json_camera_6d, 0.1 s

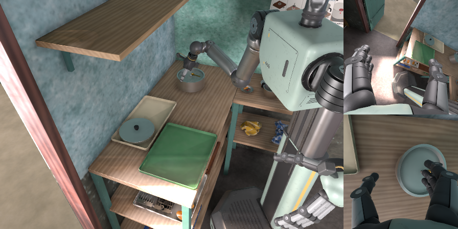R 85 -267 1663, -24 49 84, 36 -76 55, 100, tips 0 -61 146, 23 59 147, 0 56 147, -23 58 147. L 247 163 565, -69 32 65, 13 -83 55, 126, tips 0 76 145, 23 -74 147, 0 -74 147, -23 -74 147. Base. Camera 1026, -4 -76 -65
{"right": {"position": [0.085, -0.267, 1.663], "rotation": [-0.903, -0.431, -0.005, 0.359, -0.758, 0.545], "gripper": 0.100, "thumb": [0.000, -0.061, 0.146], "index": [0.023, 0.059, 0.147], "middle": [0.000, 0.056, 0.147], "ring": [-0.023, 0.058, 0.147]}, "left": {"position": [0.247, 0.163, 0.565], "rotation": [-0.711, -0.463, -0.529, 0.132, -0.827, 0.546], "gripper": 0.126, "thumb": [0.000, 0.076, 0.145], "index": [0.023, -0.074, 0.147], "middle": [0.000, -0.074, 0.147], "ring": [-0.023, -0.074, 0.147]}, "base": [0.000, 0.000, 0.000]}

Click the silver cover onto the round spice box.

{"right": {"position": [0.050, -0.237, 1.630], "rotation": [-0.918, -0.393, -0.062, 0.290, -0.768, 0.572], "gripper": 0.086, "thumb": [0.000, -0.056, 0.146], "index": [0.023, 0.048, 0.147], "middle": [0.000, 0.045, 0.147], "ring": [-0.023, 0.047, 0.147]}, "left": {"position": [0.247, 0.164, 0.564], "rotation": [-0.711, -0.462, -0.530, 0.132, -0.828, 0.544], "gripper": 0.126, "thumb": [0.000, 0.076, 0.145], "index": [0.023, -0.074, 0.147], "middle": [0.000, -0.074, 0.147], "ring": [-0.023, -0.074, 0.147]}, "base": [0.000, 0.000, 0.000]}
